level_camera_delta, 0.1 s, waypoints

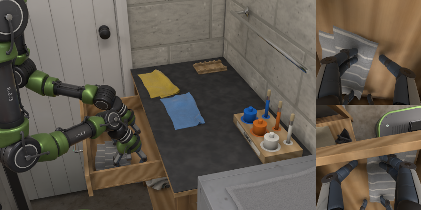R -149 940 1062, -5 100 -1, -99 -5 -15, 49, tips 0 -34 146, 12 32 147, -12 32 147. L -180 940 1233, -5 100 -1, 97 5 25, 48, tips 0 33 145, 12 -32 146, -12 -32 146. Base. Camera 1649, -2 53 85, 100 5 0

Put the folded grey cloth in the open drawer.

R499500500500500501498t500503500i500497500m500497500 L500500500500500500498t500497500i500503500m500503500 B500499500
